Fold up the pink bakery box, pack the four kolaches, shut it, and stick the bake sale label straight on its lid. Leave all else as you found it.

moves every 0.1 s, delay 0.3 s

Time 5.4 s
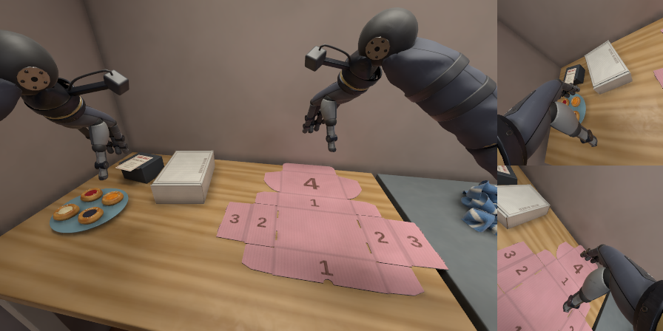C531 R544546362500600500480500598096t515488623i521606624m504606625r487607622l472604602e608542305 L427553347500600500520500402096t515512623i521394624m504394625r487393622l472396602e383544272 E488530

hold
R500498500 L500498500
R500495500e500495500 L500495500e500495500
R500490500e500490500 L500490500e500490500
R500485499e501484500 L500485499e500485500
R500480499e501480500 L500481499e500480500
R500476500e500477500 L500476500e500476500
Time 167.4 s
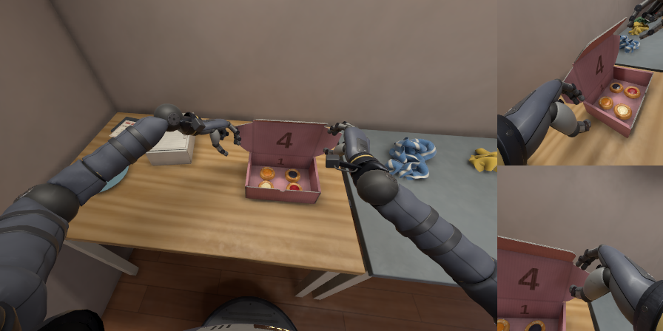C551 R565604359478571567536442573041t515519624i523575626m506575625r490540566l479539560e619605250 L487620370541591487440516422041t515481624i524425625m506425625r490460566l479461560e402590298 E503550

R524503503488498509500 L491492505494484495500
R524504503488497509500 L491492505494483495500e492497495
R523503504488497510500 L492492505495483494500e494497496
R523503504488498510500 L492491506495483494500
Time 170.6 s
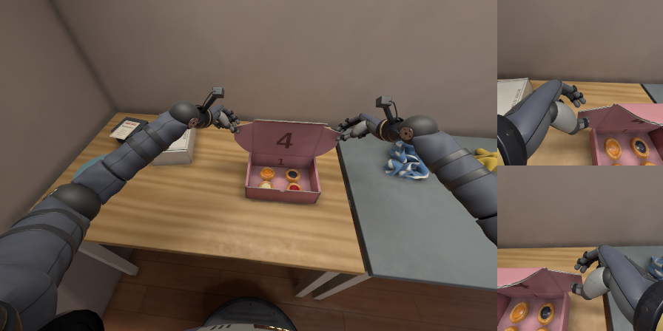C551 R580614378440576524536499593025t515526624i523565626m506566625r490540566l479539560e624589266 L492614388564576510515501401026t515475624i524434625m506434625r490460566l479461560e410594300 E503550

Rt500505500i500494500m500495500 Lt500496500i500505500m500505500e499497501
Rt500505500i500494500m500495500 Lt500496500i500505500m500505500
Rt500505500i500493500m500495500 Lt499496500i500505500m500505500
Rt500505500m500495500 Lt499496500i500505500m500505500
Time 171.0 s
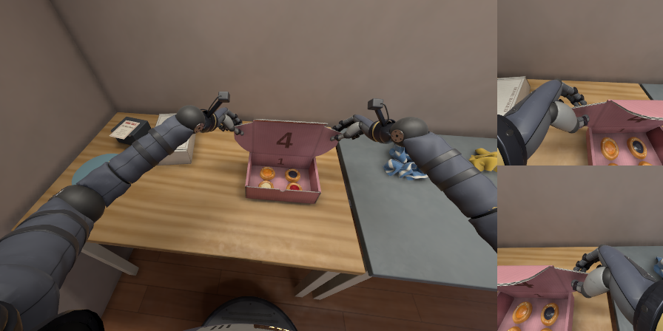C551 R576615378440576524536499593015t515530624i523559626m506561625r490540566l479539560e623589268 L495615387564576511516501401017t515471624i524439625m506439625r490460566l479461560e412596300 E503550

Rt500505500m500495500 Lt500496500i500506500m500505500
Rt500505500m500495500 Lt500495500m500505500
Rt501507498i499495498m500497498 Lt500495500m500501499
Rt501514495i498491497m499494496r500500497l501500498 Lt501495499i499503499m500503498
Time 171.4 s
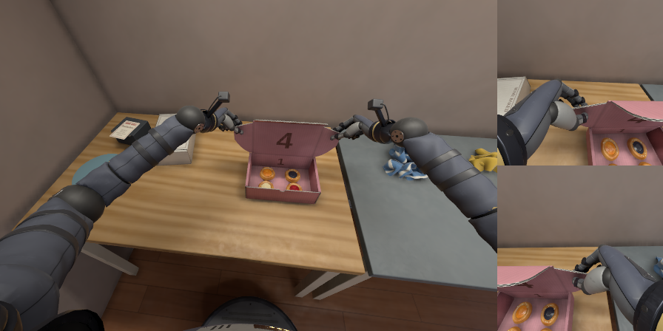C551 R577615378440576524536499593002t515536625i524552626m506555626r490540566l479539560e623589268 L495615387564576512516501401006t515466624i524445626m506445626r490460566l479461560e412596300 E503550

Rt502520491i497489495m499491494 Lt501489496i498505498m499507496r500500497l500499498
Ri497490496r500500497l501500497 Lt502482493i497509496m499511495l501500497
Rt503520492i497489496m500490495r500500497l501500497 Lt502482492m499511494r500500497l501500497
Rr500500497 Lt503481492i498509496m499511494r500500497l501499497
R500500499r500500497l500500498 Lr500500497l501500498
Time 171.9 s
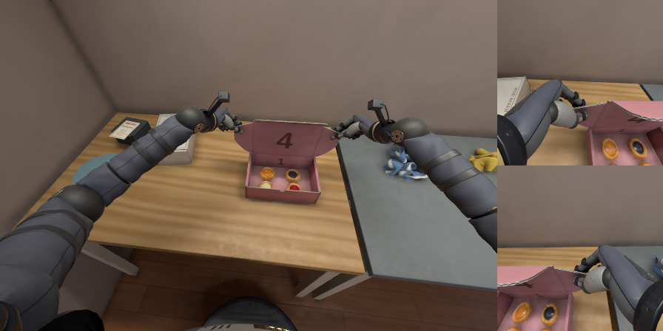C551 R577615378440576524536499593000t515538624i524549625m506553625r490540564l479539558e623589268 L495615387564576511516501401000t515463625i523450625m506447626r490460566l479461559e412596300 E503550

Rr500500497l500500498 Lr500500497l500500498
R500500499500501500500 Lr500500497l500500498
R499500498501505500500m498492496r500501498l500501498 L500500498500496500500
R499500496501509501500 L500500496500490500500r499499497l500499498
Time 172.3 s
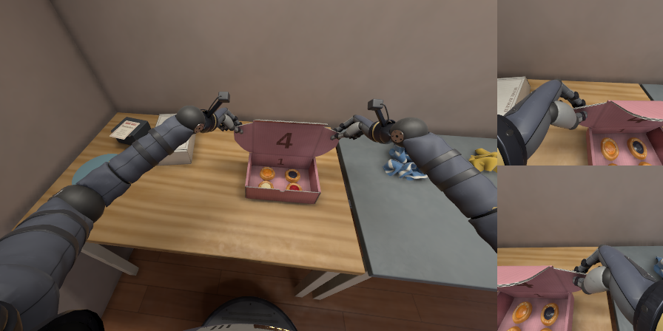C551 R577615378440576524536499593000t515537624i525548625m507552625r490540560l479539555e623589268 L495615387564576511516501401000t515462624i524451625m507448625r491460561l479460555e412596300 E503550

R498500494500513501500 L501500493500486499500
R497500493500517501500t503521492r499501499l500501499 L501500492500483499500
R497501493501519501500 L501500492501482498500t503481493i498507497r500499499l500499499
R496501492502519501500 L503500491501481498500
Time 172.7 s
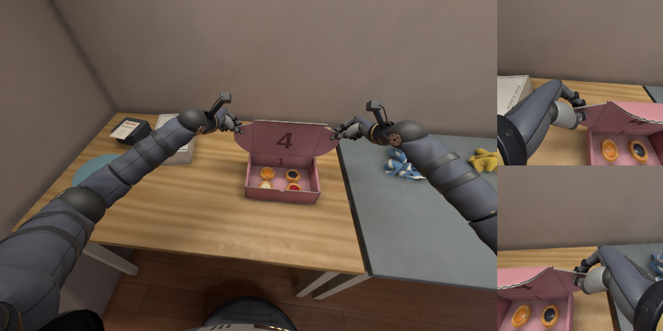C551 R576615377441576528542499591000t515537624i525548625m506552625r490540558l479540553e623590266 L495615386563576516522501403000t515463624i524451625m507448625r490460558l479460553e412597300 E503550

R494501491502518502500t504522492r500501499l500501499 L504501490501481498500
R492501490502518502500 L506501488501482498500m498514493r500498499e518512498
R488501487503517503500 L510501484502483497500
R483501485504516503500t506521491m499489494r500502499 L514502481503485496500
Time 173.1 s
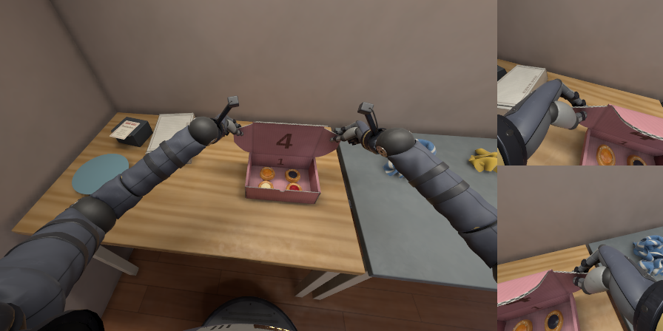C551 R576615375448575541561499579000t514537624i525547625m506553625r490541557l478541552e621596264 L495615384560574530544502410000t514462624i524452625m507447626r490459557l478459552e417603297 E503550

R479503484505515503500e482521499 L517504480504486496500t507482493
R477504484506514503500t505521492m500491496 L519505480505485496500t507481493i497509496m504511494
R477506485508514502500i495488495m500493497 L519507480507485496500t505481493i496511495m504508496
R478509485509514502500 L519509481508485496500
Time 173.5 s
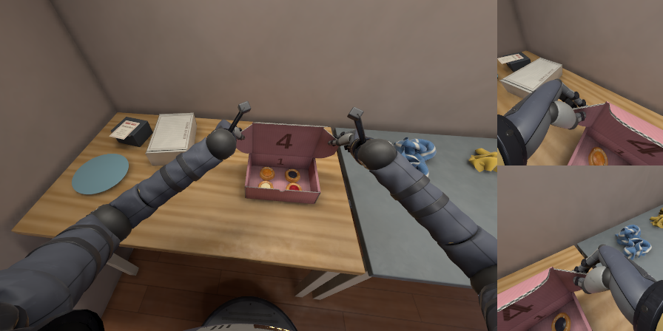C551 R573615370460571558582499558000t514538624i525549625m506552625r490542556l478542551e615603263 L497615378551571549568502427000t512462624i524451625m501448625r490457556l478459551e424609295 E503550

R481512484510512501500m499497498 L516512480509488497500t500480492i494514494m500505497e520513489
R485515484510508501500 L512515480509492497500
R488518484510504500500t501523491i494486494m500499499 L508518481509497498500
R491520484509502500500e497509480 L506520482509499498500t499482493i497517493
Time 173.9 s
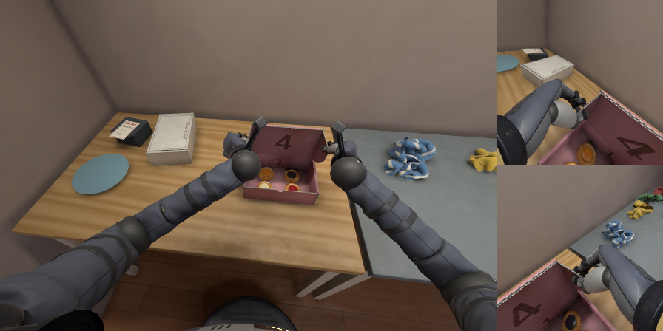C551 R566617364473562574593496538000t517536625i526550626m506548623r490543555l478542551e606613261 L502617371541562567583504445000t518463624i526447626m507451624r490457556l478459551e436616291 E503550

R492522485509500499500 L504522483509500498500t499482493i498515494m499508497
R493523487509500499500t499523490i491485493m500500501 L503524484509500498500
R495524488509500499500 L503525486509500499500
R495524490508500499500 L502525489508500499500
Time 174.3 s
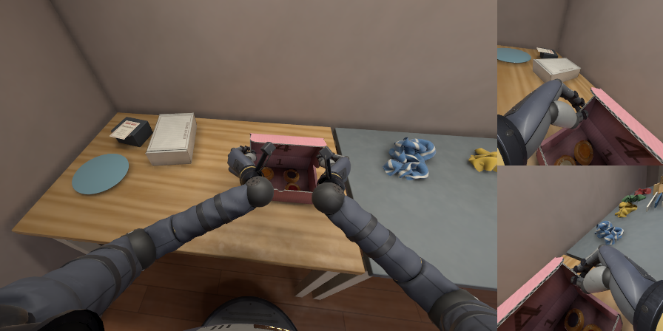C551 R563622358481551584596492526000t519536625i528551626m506548623r490543555l478542551e602619254 L503621365535551578589509454000t517462624i522445627m507449625r490457556l478459551e437621285 E503550

R496520494506500499500t499522491i490483493m500498499 L502521492505501499500
R497515497503499499500 L503515495503501500500t498482493e498502497
R497509499 L503509498
Rt499523491m500500499
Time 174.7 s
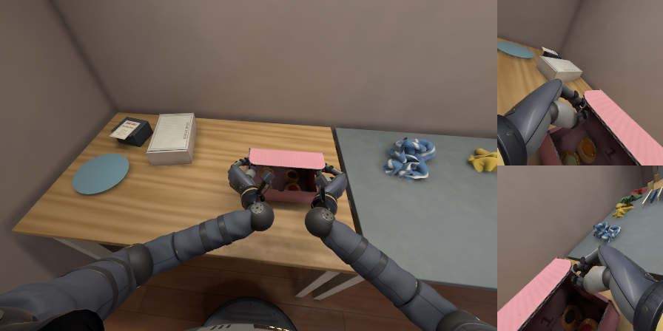C551 R563629352484537591597488522000t519537625i528551626m506549624r490543555l478542551e600623245 L503629359534537586590513459000t517462624i523446626m507449625r490457556l478459551e436625278 E503550

hold
Ri491483492m500501500
Rt500518493i493488495m500496498
Rt500506499i498496499m500499500 Lt497482493m498507496
Rt501498500i502500500m500501500 L503503501499502500500
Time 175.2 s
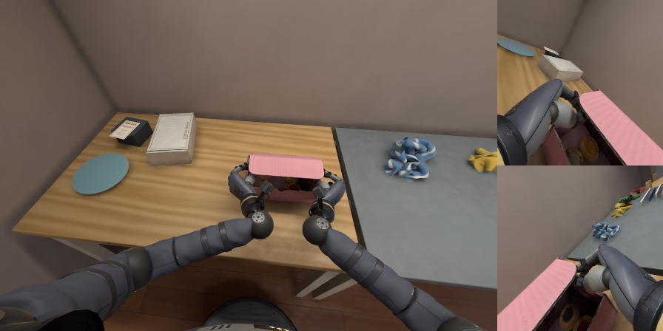C551 R563633350485532594597486520000t518536625i527550626m506549623r490543555l478542551e600623243 L503633357533532589591514461000t517462624i523446626m507450625r490457556l478459551e436625277 E503550

Rt500497500i501501500m500503500
R498502502499499500500t500497499i501502500m500504500
Rt500496499i501504500m500505500
Rt498490499i499516499m500512501r500498504l500499504
Rt498493500i497517498m500511502l500499503 Li497515494m500506497
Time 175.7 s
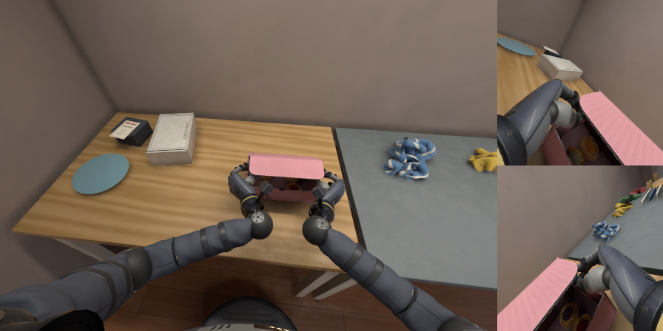C551 R562633350484533593597486521002t518534625i528553626m506549623r490543555l478542551e600623243 L503633357534532589591514460000t516462624i523446626m506450625r490457556l478459551e436625277 E503550

Rt498498500i496515495m500509501r500498507l501498506
Rt498503500i497507498m500504501r500499504l500499503
Ri499498501l500500503 L502502500
Ri500495502r500500502l500500502
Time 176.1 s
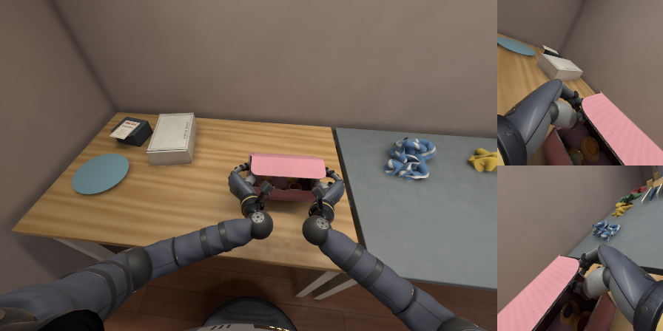C551 R562633350484533593597487521021t517526624i526564626m506561624r490542559l478541554e600623243 L503633357534532588591513460000t516463624i523447626m506450625r490457556l478459551e436625277 E503550

Ri500495501r500500502
R500500500i500497500r500500502 Lt497481492
Rr500500502l501500501
hold
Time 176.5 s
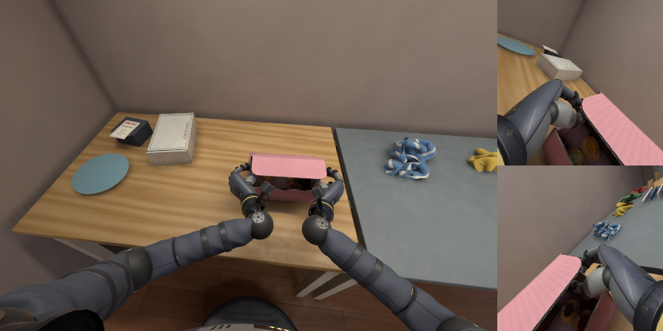C551 R562633351484533593597486522023t515528624i524568625m506565625r490541563l478540558e600623243 L503633357534532588591513460000t515463624i523448626m506450625r490457556l478459551e436625277 E503550

hold
R500499500
R500499499 Lm499505498
R500499494
R501498487e506497493
R507495480e513493488
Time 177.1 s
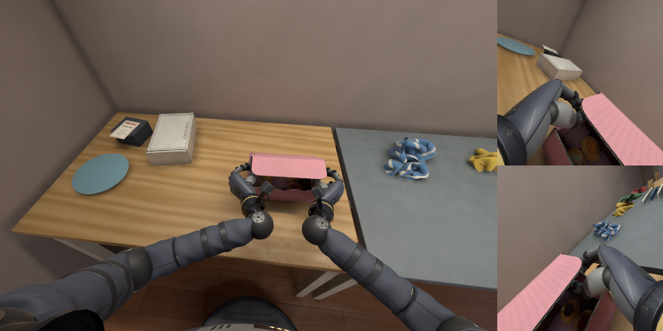C551 R562633350484533593597486522021t515528624i524565625m506565625r490541566l479539559e600623243 L503633357534532588591513460000t515463624i523448626m506450625r490457556l478459551e436625277 E503550

R515492477e520489483
R527488482498498498500e531479483
R535485491497495496500e539469487
R528484499495491493500e539465494
